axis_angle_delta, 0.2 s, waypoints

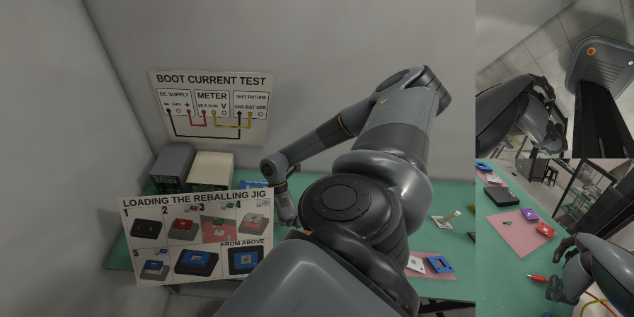R 212 -403 834, -3 -16 -99, -88 47 -5, 11, tips 17 27 108, 26 66 109, 6 44 75, -13 40 66. L 102 225 724, -66 -64 -39, 0 -52 85, 29, tips 17 -15 108, 27 -77 109, 6 -44 75, -13 -40 67. Base. Head -43 45. Camera 111 -56 1446, 52 -49 -70, -68 -73 0

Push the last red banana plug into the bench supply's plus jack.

right position: 0.0 0.0 0.0; rotation: 0.41 -0.89 0.21 0.3; gripper: 1.1; thumb: 0.0 0.0 0.0; index: 0.0 0.0 0.0; middle: 0.0 0.0 0.0; ring: 0.0 0.0 0.0
left position: 0.0 0.0 0.0; gripper: 2.9; thumb: 0.0 0.0 0.0; index: 0.0 0.0 0.0; middle: 0.0 0.0 0.0; ring: 0.0 0.0 0.0
base: 0.0 0.0 0.0
head: 0.1 0.0
